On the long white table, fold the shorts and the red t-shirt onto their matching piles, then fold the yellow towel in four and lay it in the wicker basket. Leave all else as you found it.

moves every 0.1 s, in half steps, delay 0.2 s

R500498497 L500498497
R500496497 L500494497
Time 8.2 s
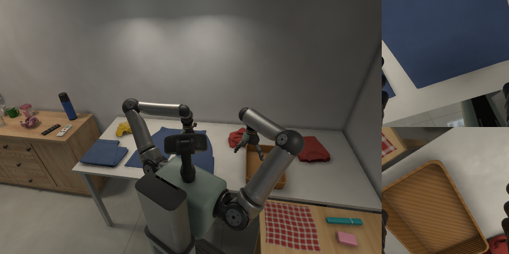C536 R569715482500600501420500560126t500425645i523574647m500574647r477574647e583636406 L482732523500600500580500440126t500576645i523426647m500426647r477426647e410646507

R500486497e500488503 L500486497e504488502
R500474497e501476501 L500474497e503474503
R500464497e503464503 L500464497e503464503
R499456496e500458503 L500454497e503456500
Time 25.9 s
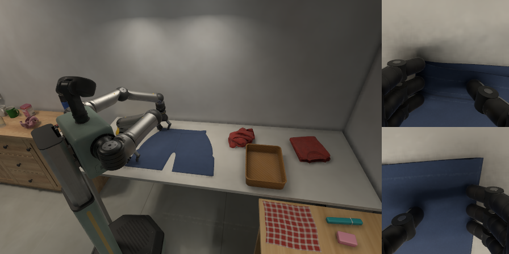C536 R378770539500600500402500521044t500467645i523529646m500529646r477530646e436666509 L426771629500600500598500479044t500532645i523471647m500470647r477470646e369666591

Rt500505500i500496500m500496500 Lt500495500i500505500m500505500r500505500
R500504497500500500500t500505500i500496500m500496500r500496500 Lt500495500i500505500m500505500r500505500
Rt500505499i500496500m500496500r500496500 Lt500494500i500505500m500505500r500505500
Rt500506499i500496500m500496500r500496500 Lt500494500i500505500m500505500r500505500
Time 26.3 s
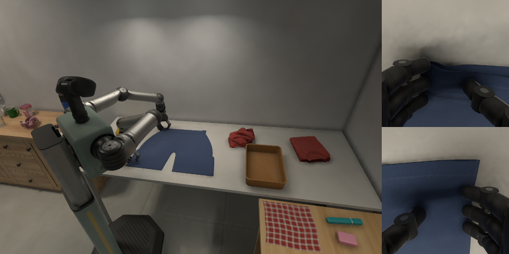C536 R378770539500600500402500521038t500470645i523525646m500525646r477525646e436666510 L426771629500600500598500479035t500528645i523476647m500476646r477475646e369666591

Ri500496500m500496500r500496500 Lt500494500i500505500m500505500r500505500
Rt500505500i500496500m500496500r500496500 Lt500494499i500505500m500505500r500505500
Ri500496500m500496500r500496500 Lt500494499i500505500m500505500r500505500
Rt500504500i500496500m500496500r500496500 Lt500494499i500505500m500505500r500505500
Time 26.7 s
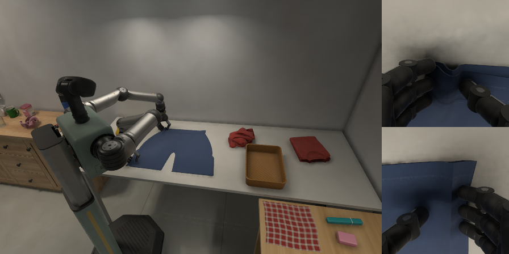C536 R378770539500600500402500521030t500473645i523521646m500521646r477521646e436666509 L426771629501600500598499479025t500523645i523481647m500481646r477480646e369666591

Rt500505500i500496500m500496500r500496500 Lt500494500i500505500m500505500r500505500
Ri500496500m500496500r500496500 Li500505500m500505500r500505500
Rt500505500i500496500m500496500r500496500 Lt500495500i500505500m500505500r500505500
Rt500505500i500496501m500496501r500496501 Lt500494500i500505500m500505500r500505500
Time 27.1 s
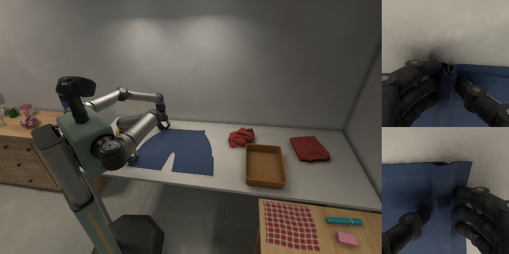C536 R378770539500600500402500521023t500475645i523516646m500516646r477517646e435666510 L426771629501600500598499479015t500519645i523487647m500486647r477484647e369666591

Rt500500499i500496501m500496501r500496501 Lt500494500i500506500m500505500r500505500
Rt500499500i500496500m500495500r500495500 Lt500494500i500506500m500505500r500505500
R499504496i500495500m500494500r500494500 L497504500t500493499i500506500m500506500r500506500
Ri500495500m500495500r500495500 Lt500498499i500506500m500506500r500506500
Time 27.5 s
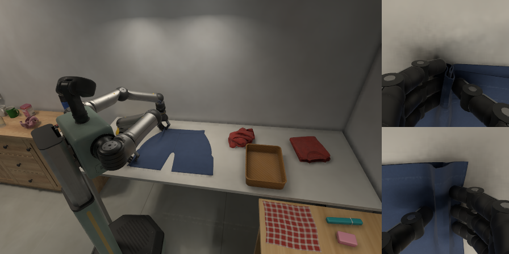C536 R378770539500600500402500521018t500476645i523512647m500512647r477512647e435666510 L426771629501600500598499479007t500515646i523493647m500491647r477489647e369666591

Ri500495500m500495500r500495500 L496504498501498501500t500499499i500506499m500507499r500506499
Ri500495500m500494500r500495500 Lm500502499r500507499
Ri500495500r500495500 Lr500507499
Ri500495500m500494500r500494500 Lt500493497m500505498r500503498
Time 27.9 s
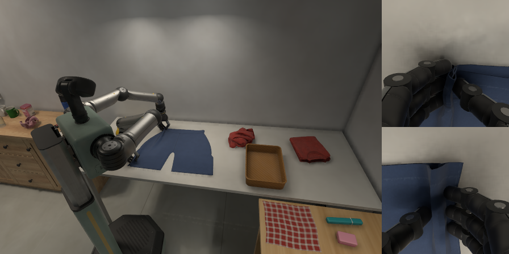C536 R377770539500600500402500521013t500476645i523506647m500506647r477506647e436666510 L426771629500600500598500479006t500516646i523498647m500493648r477494647e369666591

Rt500502499i500499499m500498499r500499499 Lt500484493i500507496m500510496r500506496
Rt500505499i500499499m500497499r500498499 L499504499t500477489i500511494m500514494r500510494
R502500496t500514496i500495497m500493496r500495497 L499500499t500475487i500511494m500515493r500511494
R502492496t500522492i500490495m500489494r500490495 L499492499r500510495
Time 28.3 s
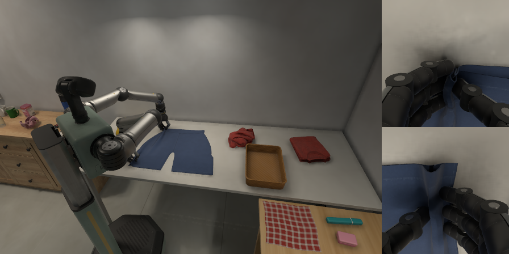C536 R377770539500600500402500521010t500476645i523503646m500504647r477503646e436666509 L426771629500600500598500479003t500514645i523502645m500493647r477497646e369666591

R499486496t500522491i500490495m500489494r500489495 L499486499t500478489
R502484496t500518492i500493497m500488495 L499482499i500504498
R504482496t500517492i500495498 L500480497
R509478495t500517492m500486494r500495498 L503476495
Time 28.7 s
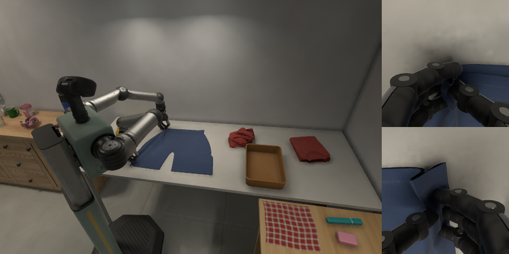C536 R378768539500600500402500521001t500484643i523494642m500504646r477495643e436664509 L426769629500600500598500479002t500511644i523508642m500492648r477498645e369664592

R510474494m500485493 L505476493
R510472494501500501500t500517492i500498500m500484493r500495498 L505480493501500499500
R516468494500500503500 L505480493503500500500
R523458493501500504500 L507474493504500499500
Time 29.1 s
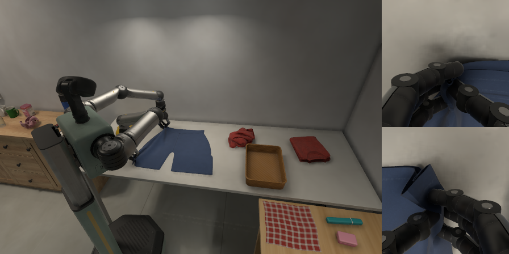C536 R380763538499600500402499521001t500486643i523491641m500504647r477494643e440661508 L428765629500600501598500479002t500510644i523509642m500491648r477498645e368661592

R528452489501500504500r500495497 L510470491504500499500
R530450489501500504500i500498499m500483492e540460476 L512470489504500499500
R530452489501500504500e534446475 L513472488504500499500
R530454489501500504500e534450472 L515472490504500499500
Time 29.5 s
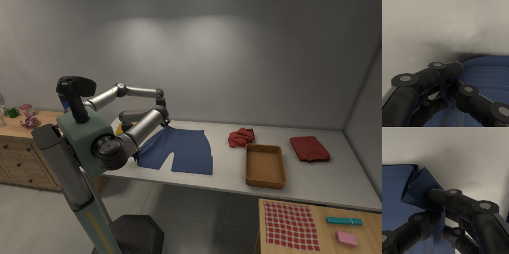C536 R386753537496600501402496521001t500486642i523490641m500505648r477493643e448654503 L430759627501600504598500479002t500510644i523509642m500491648r477499645e367658592

R533454489500500506500r500496498e534462470 L515472490506500500500
R533456489500500506500 L515476487505500503500
R535456488500500506500 L518476487505500503500
R535460485501500507500 L518476487505500503500
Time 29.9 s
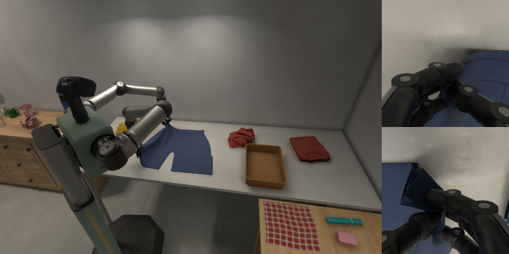C536 R393743535492600502402492520001t500486642i523490641m500505648r477492642e456645497 L433754626501600507598501479002t500510644i523509642m500491648r477499645e369654591

R539460484501500507500 L518476487507498505500
R539460484501502507500 L519476486507498505500
R538464483501502507500t500516492 L521478484505500503500
R536468484501500504500 L519480486505500503500
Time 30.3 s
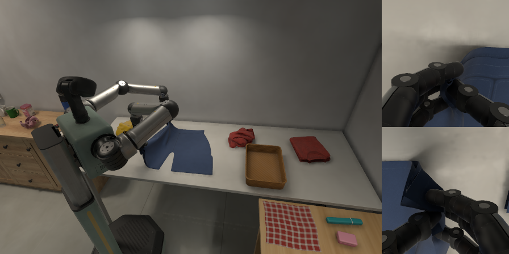C536 R401734532487599502403487521001t500487642i523490641m500505648r477492642e465641487 L438749624497599512598505480002t500510644i523509642m500491648r477499644e374652588

R531472486501500504500 L516484488505500503500
R523478490501500504500 L512488489504500504500
R513488494 L506492492
R504494496
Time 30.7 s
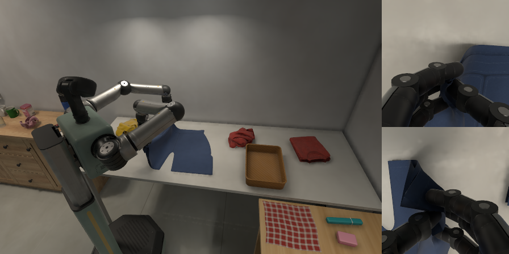C536 R408728530483599504404483521001t500487642i523490641m500505648r477492642e472639478 L442746622495599515598508480002t500510644i523509642m500491648r477500644e380651583

L497498497
hold
hold
hold
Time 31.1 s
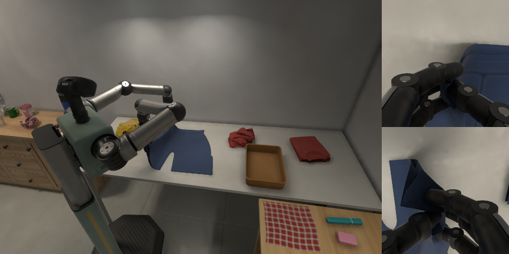C536 R409728530483598504404483521001t500487642i523490641m500505648r477492642e472639478 L442746621494599515598509480002t500510644i523509642m500491648r477500644e380651583

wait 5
B500499501
B503494503
B509485507
B515476512
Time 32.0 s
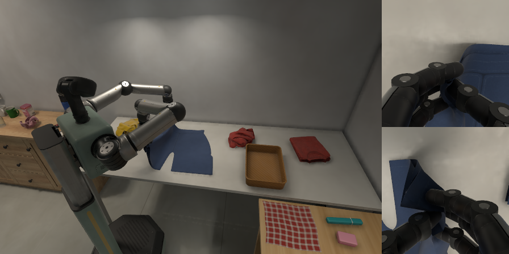C536 R409728530483599503404483521001t500487642i523490641m500505648r477492642e473639478 L442746621494599515598509480002t500510644i523509642m500491648r477500644e381651583

B520466517
B525459520
B529453524
B531449526
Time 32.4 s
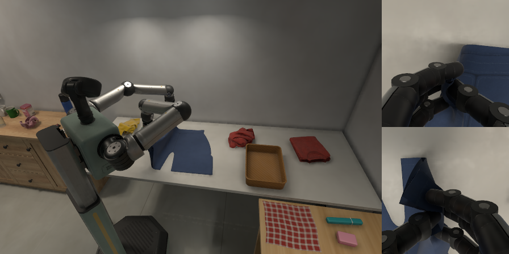C536 R419728528483599503403483517001t500487642i523490641m500505648r477492642e488639479 L448746621494599515598509484002t500510644i523509642m500491648r477500644e391651579

B533445528
B534444529
B534444528
B532447526
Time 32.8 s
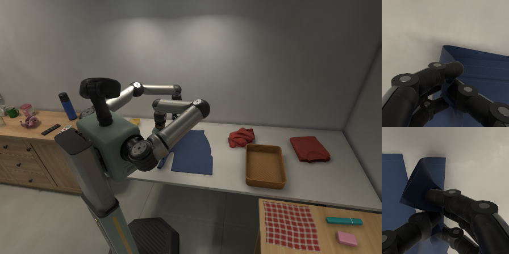C536 R439728526483599501402483509001t500487642i523490641m500505648r477492642e512639483 L461746621492599515599509492002t500510644i523509641m500491648r477500644e407651575

B530451525
B527457522
B522464518
B517472515
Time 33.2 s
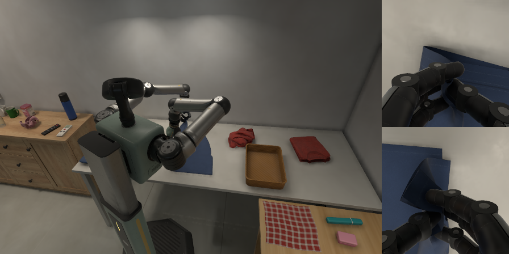C536 R460728525482598500402482501001t500487642i523490641m500505648r477492642e534639488 L474746622491599514600509500002t500510644i523510641m500491648r477500644e422651572

B510482510
B505491504
hold
hold
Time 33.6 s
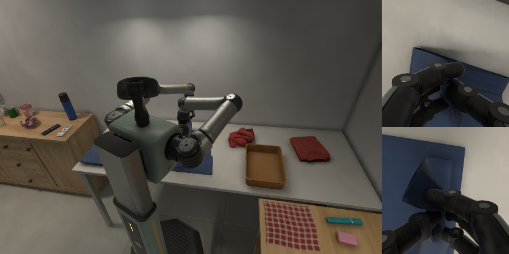C536 R470728526482598499402482497001t500487642i523490641m500505648r477492642e543639491 L480746623490599514600509504002t500510644i523510641m500491648r477500644e428651571

hold
hold
hold
hold
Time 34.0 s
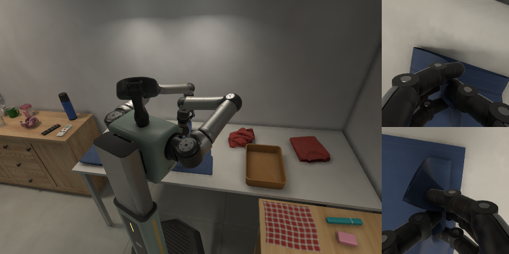C536 R469728526483599499402483497001t500487642i523490641m500505648r477492642e543639491 L479746623491599514600509504002t500510644i523510641m500491648r477500644e429651571

hold
hold
hold
hold
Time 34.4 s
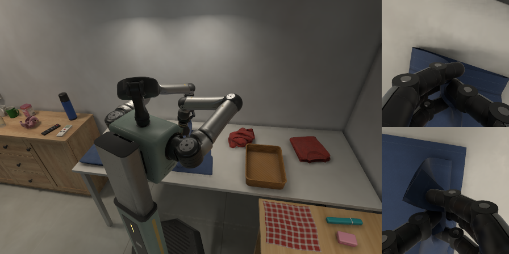C536 R469728526483598499402483497001t500487642i523490641m500505648r477492642e543639491 L480746623491599514600509504002t500510644i523510641m500491648r477500644e429651571

R509504495501502504500 L503500495503502503500
R518510490501504507500 L506502492504504507500
R528518486502504511500 L509506489506504513500
R535524485505506514500 L511508488508506515500
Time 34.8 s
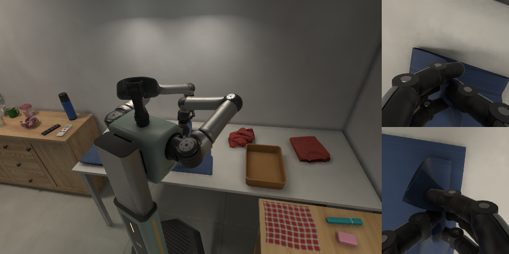C536 R470729526481598500402481498001t500487642i523490641m500505648r477492642e546640488 L480746623489598515599510503002t500510644i523510641m500491648r477500644e431652570

R536528484503508516500 L511510488509508516500
R535528482503508516500 L511512488510506518500
R534528484503508516500 L509514489510506518500
R532530485505506517500 L509512489509508516500
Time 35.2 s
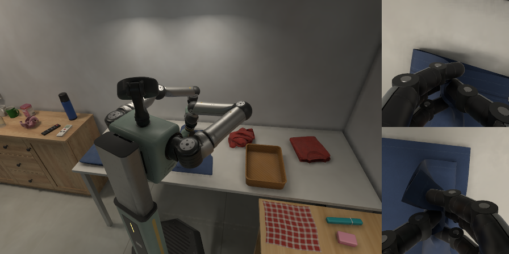C536 R477734523470595503405470502001t500487642i523490641m500505648r477492642e558649477 L482748621479596521598522499002t500509644i523510641m500490648r477500644e442656563

R531530486505506517500 L506514489507506517500
R529528488503508516500 L508514491509506516500m500519492e565580429
R519518491 L506506492e541558453
L498500494503502503500
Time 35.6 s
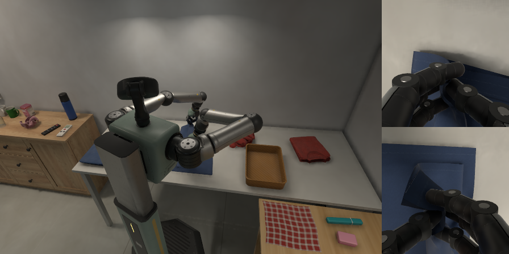C536 R485741520459591508409458506001t500487642i523490641m500506648r477492642e567658464 L485752620468591528594534496001t500509644i523510641m500490648r477500644e455667552

hold
hold
L492496497
hold
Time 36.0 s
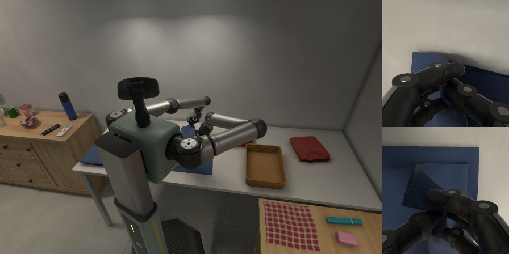C536 R486743520457590509410456507001t500487642i523490641m500506648r477492642e567658463 L486752619466589530593537495001t500509643i523510641m500490648r477500644e457671549

Re500500500 L495496497e499506501
R499496499e500504497 Le498510504
Re502510496 Le495508507
Re502514496 L492494497e495508510
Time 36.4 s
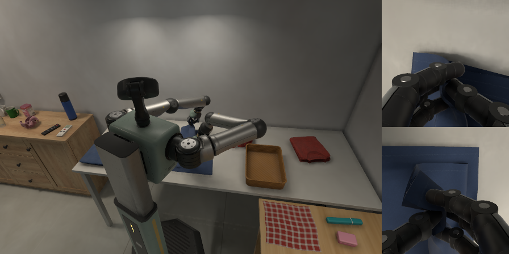C536 R486743520457590509410456507001t500487642i523490641m500506648r477492642e568659462 L486752619466589530593537495001t500509643i523510641m500490648r477500644e457671549

Re500516497 Le492508509
Re500518494 Le492508509
Re500518494 Le494504508
Re499518496 L493498495e494506505
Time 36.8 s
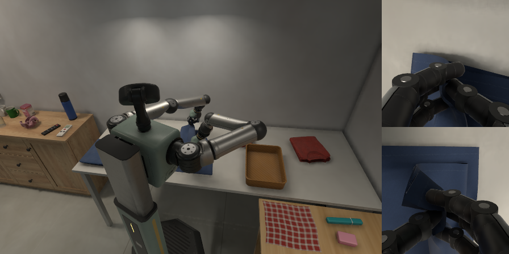C536 R486742520457590509410456507001t500487642i523490641m500506648r477492642e568662461 L486752619466589530593537495001t500509643i523510641m500490648r477500644e455672552

R497498500e500516497 Le499508501
Re499514499 Le500510500
Re499512499 Le501510499
R497500497
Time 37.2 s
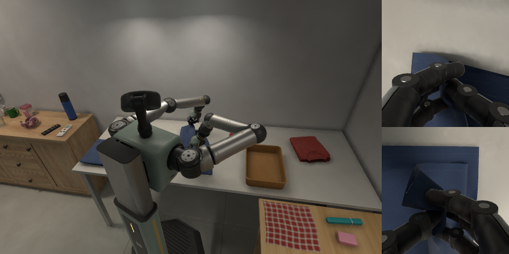C536 R486742520457590509410456507001t500487642i523490641m500506648r477492642e568665460 L486752619466589530593537495001t500509643i523510641m500490648r477500644e453671553

L495500497
hold
hold
hold
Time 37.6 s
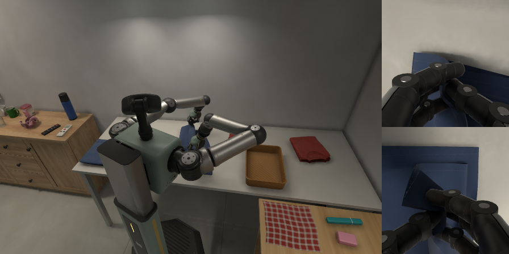C536 R486742520457590509410456507001t500487642i523490641m500506648r477492642e568666460 L486752619466589530593537495001t500509643i523510641m500490648r477500644e453672553

R512514495501502507500 L498506494504502507500
R523526490502504514500 L501512489506504510500
R520520490502504511500 L505510488505504506500
R506506495 Lr500507497
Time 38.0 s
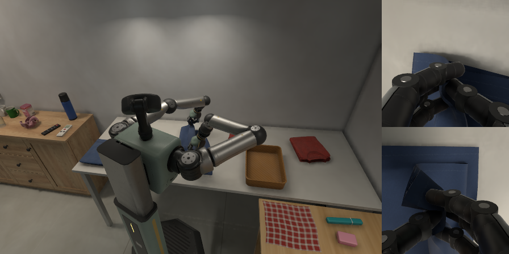C536 R488745520454588509412453508001t500487642i523490641m500506648r477492642e570670455 L486754619463588531591540495001t500509643i523510641m500490648r477500644e457676550

hold
hold
R510514494499502508500
R522528489499504514500
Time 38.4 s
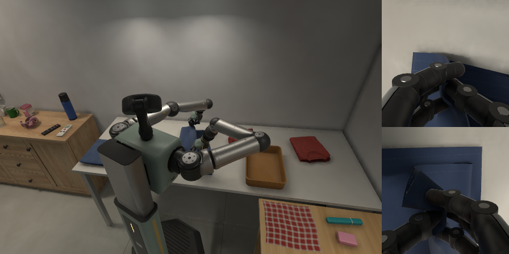C536 R490746519451586511414450508001t500487642i523489641m500506648r477492642e571671453 L486754618462586533591542494001t500509643i523510641m500490648r477500644e457676550

R518522490499504511500
hold
hold
hold
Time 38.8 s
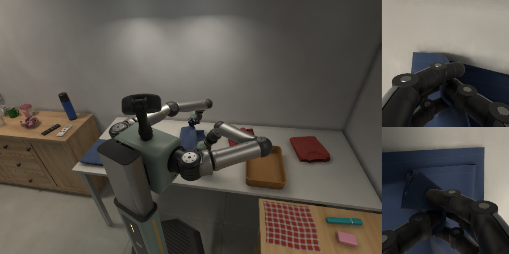C536 R493750517445583512418444510001t500487642i523489641m500506648r477492643e573676447 L487754618462586533591542494001t500509643i523510641m500490648r477500644e457676550

hold
hold
R506506495501502504500 L499504496503502500500
R513514491499502508500 L502510496504502499500
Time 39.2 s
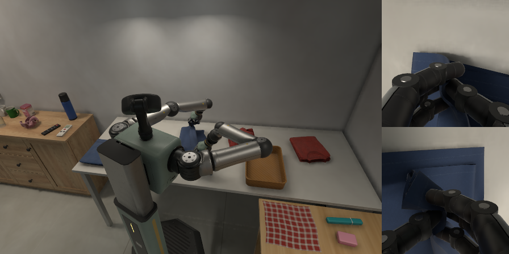C536 R493750518445583512418444510001t500487642i523489641m500506648r477492643e573676448 L487754618462587533591542494001t500509643i523510641m500490648r477500644e457676550

R519524486499502514500 L505520493506504498500
R525530483500504518500 L507526493507504499500
R529534482500504518500 L510528494507504499500
R531534481500504518500 L512528492509504498500
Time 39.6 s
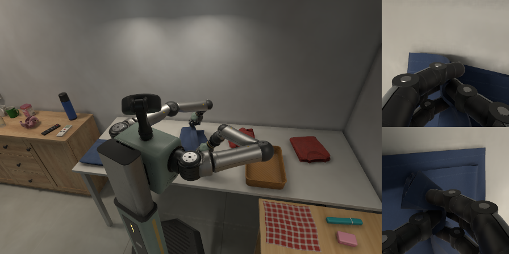C536 R496754516439578513423437511001t500487642i523489641m500506648r477493643e574681440 L488758617464586536591541494001t500509643i523510641m500490648r477500644e457677550

R528532480500504518500 L509526495509504498500
R525530483499504517500r500494497 L507524499506504498500
R519526486498504513500 L504520499506504498500
R513518488499504508500 L503514500
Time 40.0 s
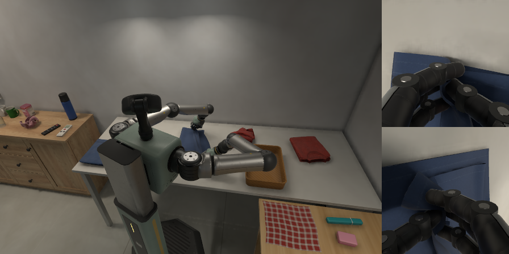C536 R503761513429569515432427512001t500488642i523489641m500506648r477495644e575687432 L492764616466584542591541493001t500509643i523510641m500490648r477501644e457680549

R506510489500502506500 L499506501504502499500
hold
hold
hold
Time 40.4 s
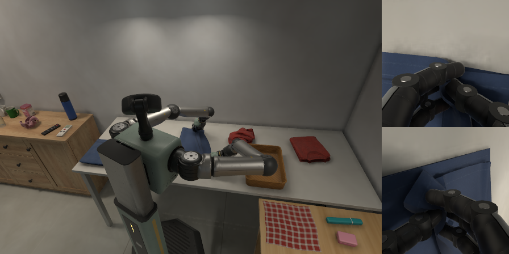C536 R506765512425564516437423513001t500488642i523489641m500506649r477496645e575688430 L494767615467584544591540492001t500509643i523510641m500490648r477501644e457680549

Rt500515493 Lt500482490m500518492
Rt500509496i500508503m500490494r500500498 Lt500489494i500493502m500511494r500499499
Rt500500501i500515504m500503497r500513501 Lt500502499i500485504m500500497r500488502
Rt500493503i500527505m500512498r500519501 Lt500510501i500474505m500493498r500484502
Rt500491503m500513499r500518501 Lt500512502i500476504m500493498r500483503
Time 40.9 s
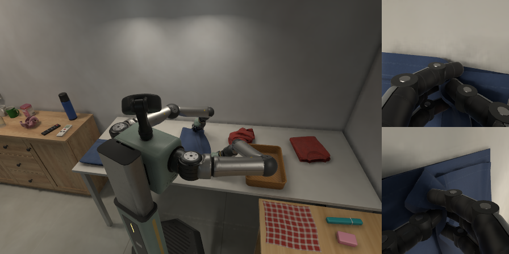C536 R505765511425564516437423513000t500488642i523496643m500506647r477502646e575689430 L494766616467583544591540492003t500509643i523505642m500488648r477498644e457680549

Rt500491503 L493500498t500511502i500483502m500493499r500485502
Rt500493502m500504500r500505500 Lt500505501i500493501m500496500r500494501
Rr500501500 Li500499500m500499500r500499500
Lt500499500m500501501r500502500
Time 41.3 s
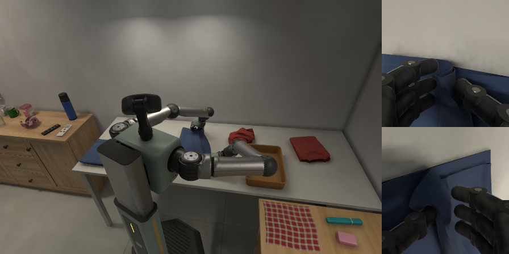C536 R506765511425564516437423513021t500480645i523517646m500518646r477518647e575688430 L493767616467583545591540492021t500520645i523481646m500481646r477480647e457680549

Lt500497499
Rt500499500 Lt500494498i500503499m500502499r500503499
R497498500 Lm500502499
R497498500499500499500t500501499 Lt500497500i500502500r500501500
R500498500499500496500 L497498497500500497500t500500501m500499500
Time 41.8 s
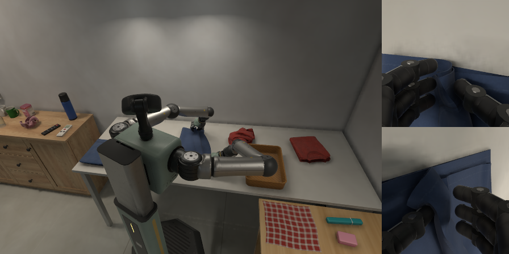C536 R506765511425564516437423513023t500478646i523518646m500518646r477518646e575688430 L493767616467583545591540492016t500516644i523484646m500483646r477483646e457680549

R503500500499500490500 L502498496499502493500
R506500498497500484500t500502500 L504500496499502490500m500500501
R507500496496500480500 L507498496499502487500
R509500498496500480500 L509498495498504486500
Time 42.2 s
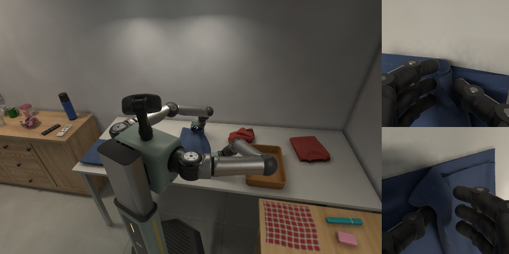C536 R507765511429569515432428515022t500479645i523518646m500518646r477518646e575687431 L495767616471585545593536491017t500516644i523484646m500482646r477483646e455677552

R510500496496500480500e502476520 L510498494498504486500
R511500498496498480500e499476523 L510498494499502487500
R511500498496500477500 L512498495499502487500
R513500497496500477500 L513496494498504486500
